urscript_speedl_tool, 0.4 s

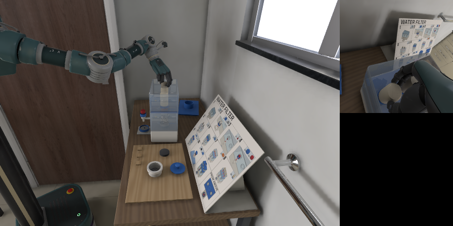R -28 363 985, 3 98 18, 66 11 -74, 34, tips 13 22 124, 24 71 126, 6 71 125, -10 41 58, -22 41 53. Base. Camera 628, 0 49 87, 100 0 0

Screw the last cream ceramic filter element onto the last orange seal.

speedl(in_tool([0.000, 0.001, 0.000, -0.06, 0.04, 0.35]), a=5)
rq_move(205)
set_thumb([0.004, 0.003, -0.002])
set_index([0.000, 0.000, 0.000])
set_middle([0.000, 0.000, 0.000])
set_ring([-0.002, 0.002, -0.001])
set_little([-0.001, 0.003, -0.002])
set_base([0.000, 0.000, 0.000])
